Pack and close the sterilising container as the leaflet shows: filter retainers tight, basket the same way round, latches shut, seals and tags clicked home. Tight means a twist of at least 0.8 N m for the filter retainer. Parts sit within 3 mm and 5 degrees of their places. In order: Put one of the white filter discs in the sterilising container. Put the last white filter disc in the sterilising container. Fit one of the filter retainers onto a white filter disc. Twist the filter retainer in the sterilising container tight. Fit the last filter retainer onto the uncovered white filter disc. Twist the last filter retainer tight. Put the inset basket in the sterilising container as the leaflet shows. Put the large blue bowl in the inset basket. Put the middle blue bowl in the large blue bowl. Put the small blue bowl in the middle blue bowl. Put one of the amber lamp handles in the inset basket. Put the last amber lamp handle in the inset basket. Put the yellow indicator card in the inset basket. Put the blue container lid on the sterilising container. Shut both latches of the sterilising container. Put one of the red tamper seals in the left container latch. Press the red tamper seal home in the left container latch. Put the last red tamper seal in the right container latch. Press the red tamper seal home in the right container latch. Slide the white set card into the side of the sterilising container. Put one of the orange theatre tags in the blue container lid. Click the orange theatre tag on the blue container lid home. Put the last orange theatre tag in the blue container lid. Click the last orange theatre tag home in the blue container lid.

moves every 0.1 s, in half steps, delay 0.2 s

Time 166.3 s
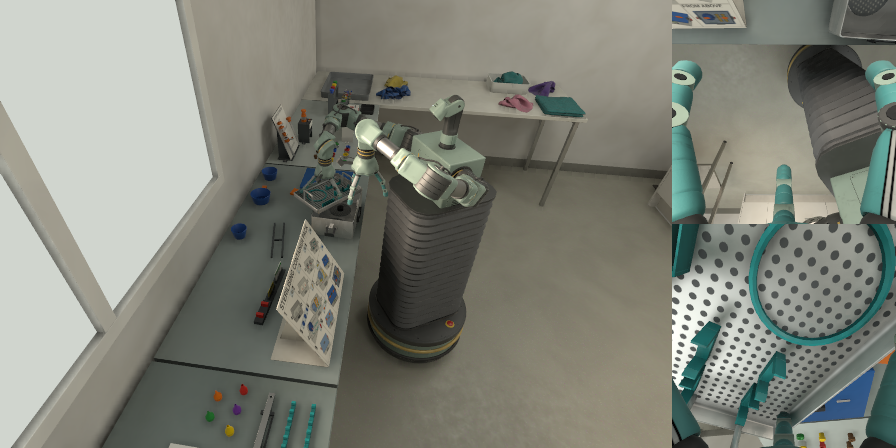C538 R494754627500600500428500570142t500398630i595555630m406554632e512689695 L530701550500600500463500593142t500582647i571459647m429459647e579659502

R534498477500444500500t500468466i505514481m494515480
R525496484500460500500t500468466i505515481m494516480
R514496490500478500500i505514481m494515480
R509494495t500468466i505514481m494515480
R504494499t500468466i505515481m494515480
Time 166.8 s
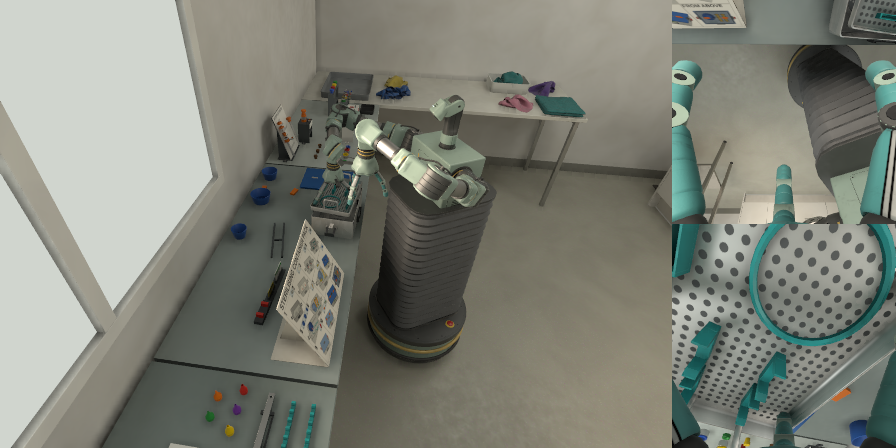C538 R502755621499600500403499524142t500398630i595555630m406554631e511687690 L530701550500600500463500593142t500582647i571459647m429459647e579659502

Rt500468466i505514481m494515480
Rt500468467i505514481m494515480
Ri505514481m494515480
R504502499498500498500t500468467i505514481m494515480
R504514499i505514481m494515480
R504520499t500468466i505514481m494515480
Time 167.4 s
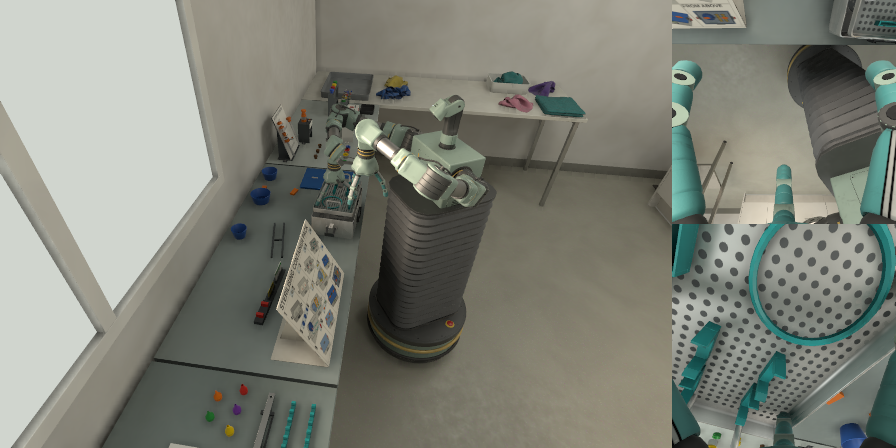C538 R503756620499600500402499520142t500398630i595555630m406554631e510687690 L530701550500600500463500593142t500582647i571459647m429459647e579659502

R502522498498500498500t500468466i505515481m494516480
R502518498i505514481m494515480
R504516501t500468466i505514481m494515480
R504508501t500468466i505514481m494516480
Ri505514481m494515480
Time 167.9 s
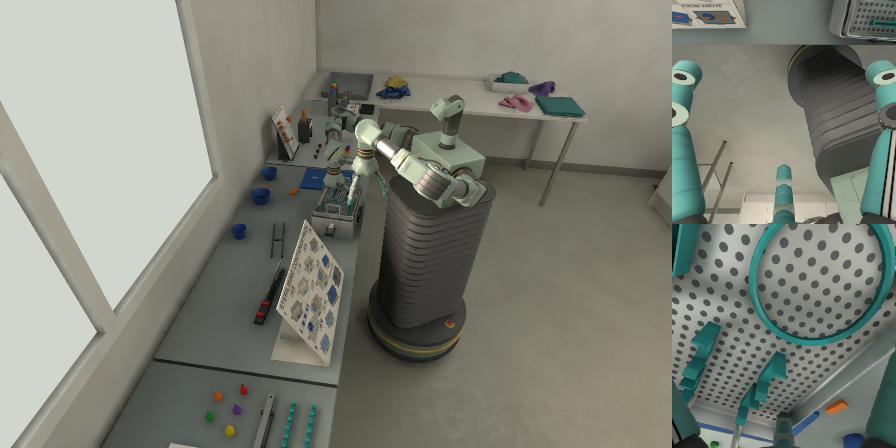C538 R503761620501600499402501520142t500398630i595555630m406554631e510691690 L530701550500600500463500593142t500582647i571459647m429459647e579659502

Rt500468466i505514481m494515480
Rt500468466i505514481m494516480
Rt500468466i505514481m494515480
R502494498t500468467i505514481m494515480
R502508498i505514481m494515480
R502524498t500468467i505514481m494515480
R504544501i505514481m494516480
R504554501t500468466i505514481m494515480
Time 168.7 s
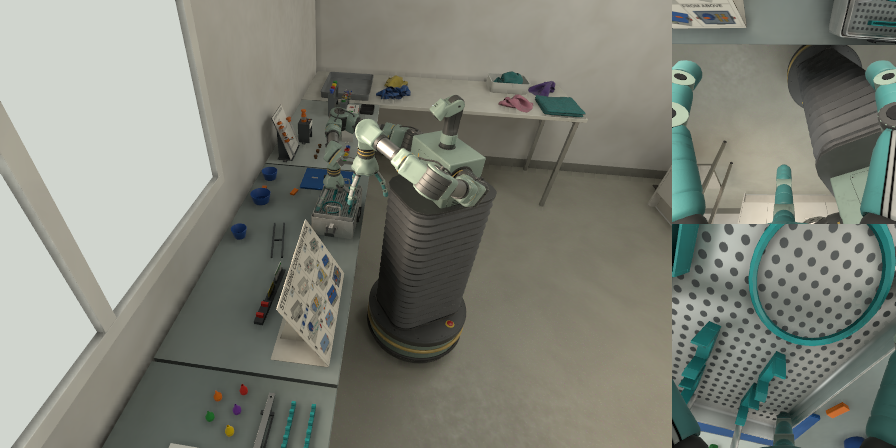C538 R503763620501600499402501520142t500398630i595555630m406554632e510692690 L530701550500600500463500593142t500582647i571459647m429459647e579659502

R504554501t500468466i505514481m494516480
R504544499i505514481m494515480
R502530498t500468466i505514481m494515480
R502520498t500468466i505514481m494516480
R502510500i505514481m494515480
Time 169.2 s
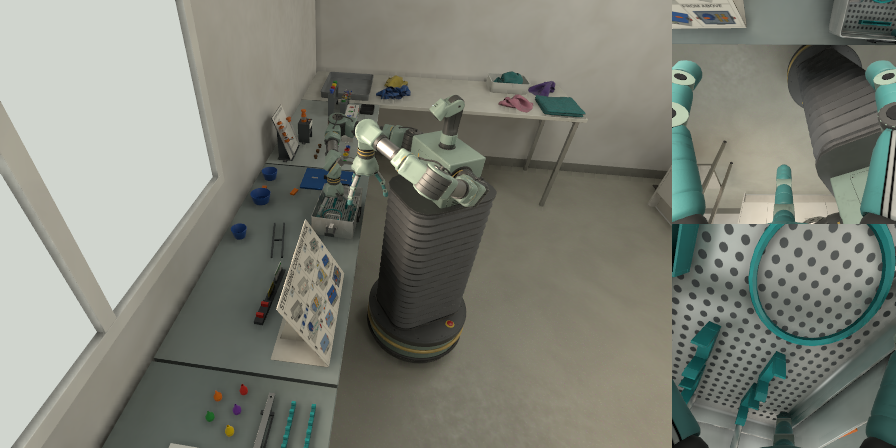C538 R503775620501600499402501520142t500398630i595555630m406554632e509699689 L530701550500600500463500593142t500582647i571459647m429459647e579659502

Rt500468466i505514481m494515480
Rt500468466i505514481m494516480
Rt500468466i505514481m494515480
Rt500468467i505514481m494515480
Rt500481487i500508491m499509490
Rt500495500i497500499m502501498
